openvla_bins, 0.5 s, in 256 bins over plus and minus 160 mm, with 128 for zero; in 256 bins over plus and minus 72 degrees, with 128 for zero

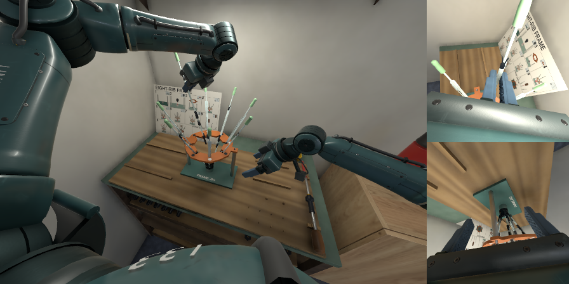R 140 82 516, -48 42 77, -56 54 -63, 95. L -91 -193 506, -55 21 81, 65 -49 57, 8. Base. Head 19 40. Camera 1329, 0 -77 -64

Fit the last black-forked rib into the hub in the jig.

128 128 128 128 128 128 221 128 145 143 128 128 128 0 128 128 128 128 128
